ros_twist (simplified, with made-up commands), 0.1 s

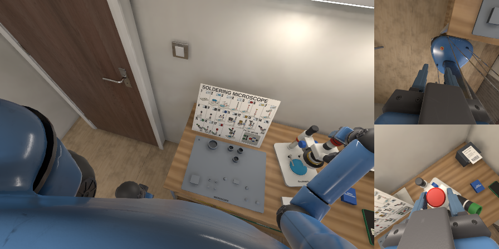R 561 -472 332, 52 -24 -82, -44 -90 -1, 51. L 138 223 148, 5 0 -100, 0 -100 0, 42. Base. Camera 95 20 941, 49 15 -86, 30 -95 0

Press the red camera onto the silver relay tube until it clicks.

right_twist: {linear: {x: 0.064, y: -0.040, z: 0.101}, angular: {x: 0.00, y: 0.00, z: 0.00}}
right_gripper: {position: 0.051}
left_twist: {linear: {x: 0.000, y: 0.000, z: 0.000}, angular: {x: 0.00, y: 0.00, z: 0.00}}
left_gripper: {position: 0.042}
cmd_vel: {linear: {x: 0.000, y: 0.000}, angular: {z: 0.00}}
